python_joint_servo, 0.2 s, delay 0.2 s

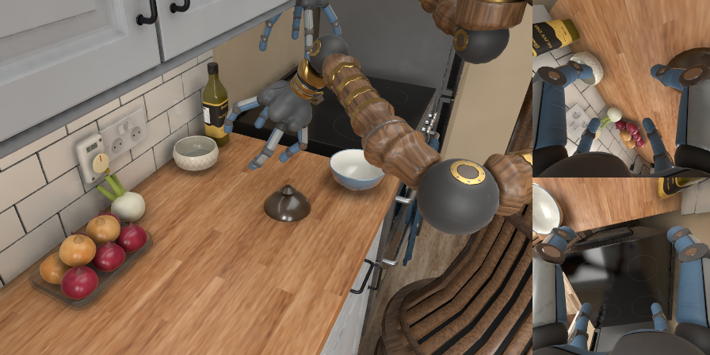R joints 92 106 -68 118 115 -99 133, 477 -490 1193, 3 2 -100, -20 -98 -2, 195, tips 0 -110 179, 109 0 179, 0 109 179, -109 0 179. L joints 9 84 -80 102 -122 82 -107, 684 -233 1052, 46 -32 -83, -81 23 -54, 137, tips 0 79 179, 78 0 180, 0 -78 180, -78 0 179. Torso joints 270. Camera 940 661 1588, -24 -79 -57, -95 30 0
right.servo_j([1.611, 1.844, -1.186, 2.063, 1.999, -1.729, 2.316])
right.gripper.move(0.195)
right.move_thumb(0.000, -0.110, 0.179)
right.move_index(0.109, 0.000, 0.179)
right.move_middle(0.000, 0.109, 0.179)
right.move_ring(-0.109, 0.000, 0.179)
left.servo_j([0.153, 1.473, -1.393, 1.784, -2.135, 1.429, -1.866])
left.gripper.move(0.137)
left.move_thumb(0.000, 0.079, 0.179)
left.move_index(0.078, 0.000, 0.180)
left.move_middle(0.000, -0.078, 0.180)
left.move_ring(-0.078, 0.000, 0.179)
torso.move(0.270)

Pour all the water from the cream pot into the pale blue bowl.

right.servo_j([1.612, 1.843, -1.185, 2.064, 2.000, -1.728, 2.317])
left.servo_j([-0.063, 1.437, -1.359, 1.414, -2.112, 1.377, -1.817])
left.gripper.move(0.152)
left.move_thumb(0.000, 0.085, 0.178)
left.move_index(0.086, 0.000, 0.178)
left.move_middle(0.000, -0.086, 0.179)
left.move_ring(-0.086, 0.000, 0.178)
